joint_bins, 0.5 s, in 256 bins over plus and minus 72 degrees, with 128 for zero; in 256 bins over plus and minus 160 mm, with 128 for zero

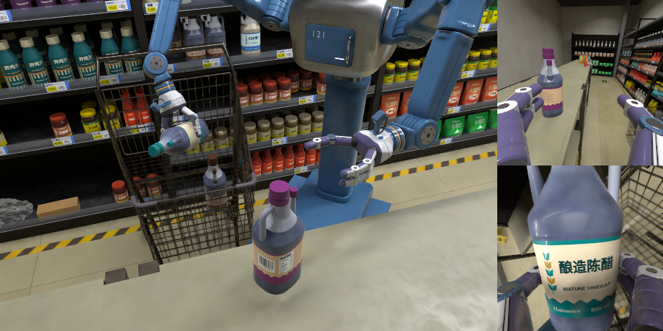R joints 137 41 98 7 -35 48, 550 -309 871, 19 50 -84, 16 -86 -48, 80, tips 0 -50 145, 12 47 147, -12 47 147. L joints 131 22 105 121 -64 -79, 694 189 1034, 81 -59 -3, -59 -81 -1, 112, tips 0 65 145, 12 -64 147, -12 -64 147. Torso joints 685. Camera 1337 375 1499, -70 -41 -59, -49 87 -3

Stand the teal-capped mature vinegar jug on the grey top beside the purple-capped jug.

124 101 120 183 117 76 132 128 128 128 128 128 128 128 128 128 131 126 137 125 123 126 227 128 128 128 128 128 128 128 128 128 128
